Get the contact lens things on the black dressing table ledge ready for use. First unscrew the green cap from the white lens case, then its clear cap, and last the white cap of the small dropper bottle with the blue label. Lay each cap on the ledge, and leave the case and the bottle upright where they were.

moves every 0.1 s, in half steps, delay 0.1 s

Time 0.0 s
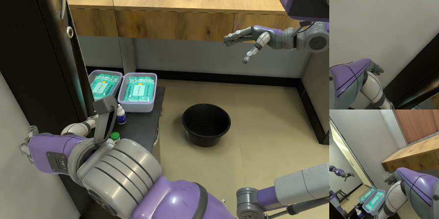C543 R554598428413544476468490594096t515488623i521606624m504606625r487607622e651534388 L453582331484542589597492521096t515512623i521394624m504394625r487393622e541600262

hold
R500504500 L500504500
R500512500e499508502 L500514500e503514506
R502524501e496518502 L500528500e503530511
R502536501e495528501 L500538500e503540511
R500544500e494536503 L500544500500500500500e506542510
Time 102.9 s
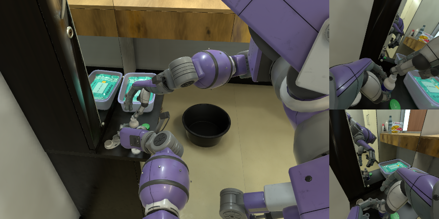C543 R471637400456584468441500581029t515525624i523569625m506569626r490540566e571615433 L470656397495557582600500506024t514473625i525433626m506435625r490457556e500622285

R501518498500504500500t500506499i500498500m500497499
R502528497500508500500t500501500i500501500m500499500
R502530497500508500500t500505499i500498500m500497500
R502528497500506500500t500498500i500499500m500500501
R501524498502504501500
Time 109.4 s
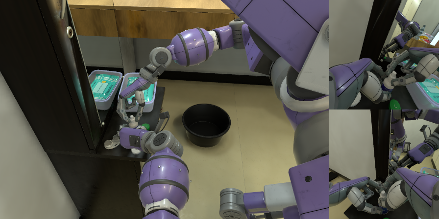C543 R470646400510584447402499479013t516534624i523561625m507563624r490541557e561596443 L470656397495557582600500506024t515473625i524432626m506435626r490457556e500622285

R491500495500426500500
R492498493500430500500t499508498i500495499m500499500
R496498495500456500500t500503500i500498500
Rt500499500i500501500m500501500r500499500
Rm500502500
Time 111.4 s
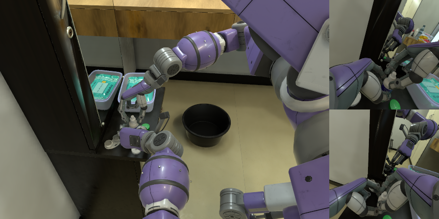C543 R471646399490594467405501530024t515527625i523566625m507566625r490540565e566599443 L470656397495557582600500506024t514473624i524433626m506435626r490457556e500622285

R499496497517578491500
R499498497514570492500t500504500i500496500m500496500
R499500497509542493500t500506500i500495500m500495500
Ri500495500m500494500
Rt500505500i500494500m500494500
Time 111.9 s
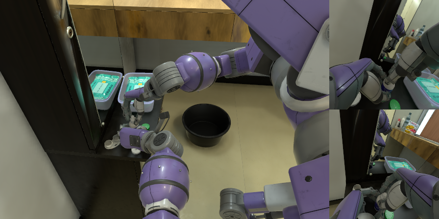C543 R470645399482597483430500571016t515531625i523562626m507563626r490540566e557615432 L470656397495557582600500505024t514473624i524433626m506435626r490457556e500622285

R500500500501498498500t500501500i500495500m500499500
Ri500494500m500500499
R500502500500492500500i500494500
R500502500500472500500t500507498i500498499m499495498
R499500502500452500500t501512497i499497498m499492498r500500498
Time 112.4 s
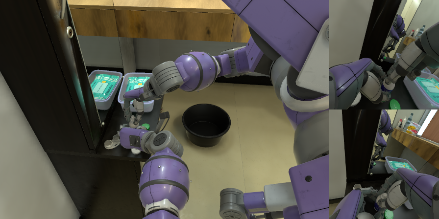C543 R470646399486597481420500560012t516532625i524556626m506562625r490540566e559612434 L470656397495557582600500505024t514473624i524433626m506435626r490457556e500622285

R499498502500444500500t501513497r500500497
R499498502500444500500t500513496i499496498m500492497
R497496501498444499500t499513496i499495498r500500497
R496496502497442501500i499494498m500491497r500500497
R496496502499444502500i499495498
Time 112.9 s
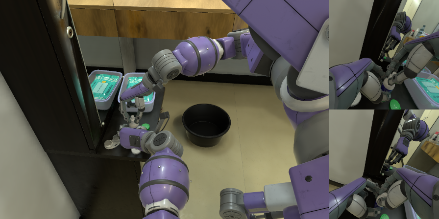C543 R470645399497597477401501516010t517534625i524556625m506561626r490540561e563599442 L470656397495557582600500506024t514473624i524433626m506435625r490457556e500622285

R496496502499442502500r500501497
R496496500499442502500t498513495
R496496500500444500500
R497496498500444500500r500501497
R498496499498442499500
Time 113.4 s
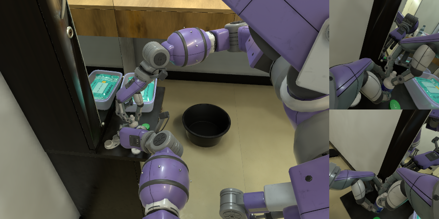C543 R470645399509597478407500463010t516534624i524556625m506561626r490542558e558597443 L470655397495557582600500506024t515473624i524433626m506435625r490457556e500622285

R498496499498442499500
R497496498500448500500
R498498499500468500500
hold
hold
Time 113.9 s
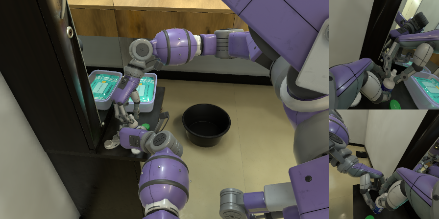C543 R470644399516597482426500432009t516534624i524555625m506561626r490542556e550600440 L470656397495557582600500506024t515473624i524432626m506435626r490457556e500622285

hold
R500500500
hold
R500498500
R500496500
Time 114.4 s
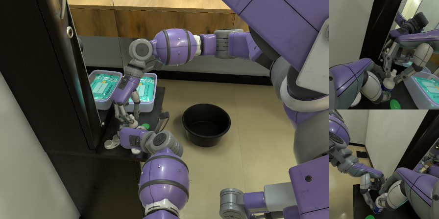C543 R470644399517597482426500432009t516534624i524555625m506561626r490542556e550600440 L470656397495557582600500506024t515473624i524432626m506435626r490457556e500622285

R500492500
R503492499
R503494499t498513496i499497499m500491495r500501500
R500498500
hold
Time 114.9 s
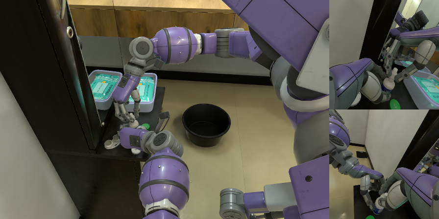C543 R470643399516597482426500432010t515534624i523555625m507562626r490543556e550600440 L470656397496557582600500505024t514473624i524433626m506435626r490457556e500622285

hold
R500498500
R500492500
R500484500
R503480499
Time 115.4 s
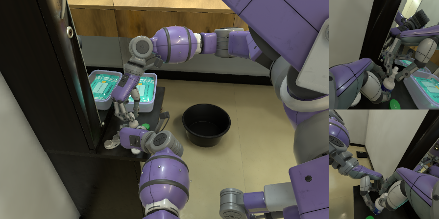C543 R470641399517597482426500432010t514534624i523555625m507562626r490543556e550599440 L470656397495557582600500506024t514473624i524433626m506435626r490457556e500622285

R502480501500502500500
R502484513502508501500 Lt502486497
R505490526502516501500
R510500538501524503500t501513496
R509508547502530504500
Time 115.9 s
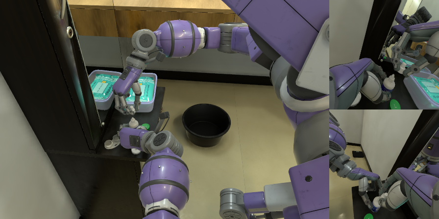C543 R472638404513597482419500441010t514534624i523555625m507562626r490543556e555595443 L470656397495557582600500506024t515473625i524433626m506435626r490457556e500622285

R508524542505530503500
R506538529505526503500
R503550518505520503500
R503556511505514503500e509502501
R502556504502508501500
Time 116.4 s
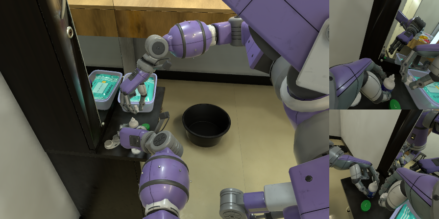C543 R473649411507598484408500460010t514534624i523555625m507562626r490543556e563592445 L470656397495557582600500505024t515473625i524433626m506435626r490457556e500622285

R500550500
R500544500
R500534500
R500524500
R500514500502500501500
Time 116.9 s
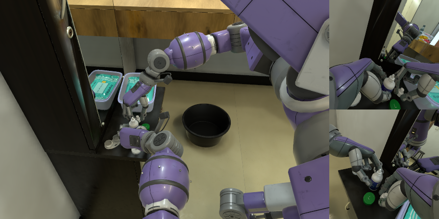C543 R473659411507598483408500461010t514534624i523555625m507562626r490543556e562597443 L470656397495557582600500506024t515473625i524433626m506435626r490457556e500622285

hold
hold
Rt501510497i500498499m499493497
R500502500501502498500t500503499i500499500m500498499
Rt500499500i500501500m500501500
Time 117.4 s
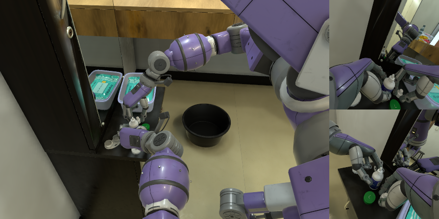C543 R473660411506599484407500462010t515533624i524556625m506562625r490543556e562597443 L470656397495557582600500506024t515473625i524433626m506435626r490457556e500622285

Rt499499500i500501500
R500502500500502500500t500499500i500502500m500502500
R500500500t500498500i500503500m500503501
R500494500t500495499i500508500m500507500r500499501
R499486502t500494500i500509501m500508501r500499505
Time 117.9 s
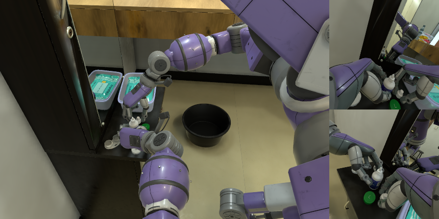C543 R473659411506599484407500463018t515530624i524559625m507565625r490543556e563597443 L470656397495557582600500506024t515473625i524433626m506435625r490457556e500622285

R499476502t500497500m500504500r500497506
R499466502m499500500r500498507
R499456502m500498500r500499505
R500448500497502501500i500501500
R502448504487516502500m500499500r500500502
